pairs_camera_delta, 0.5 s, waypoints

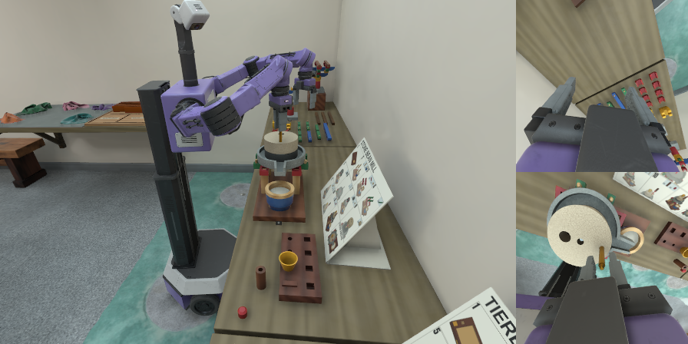R 86 -176 1047, 5 88 48, 40 42 -81, 27. L 228 -337 1344, 4 88 47, -66 -33 67, 94. Base. Camera 1434, -4 -88 -47

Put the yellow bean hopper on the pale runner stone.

R: position x=-3 y=-6 z=-70 rotation rx=-0.1 ry=+0.0 rz=-0.1 grip=+40 | L: position x=+0 y=+0 z=+0 | base forward=+0 left=+0 turn_left=+0.0
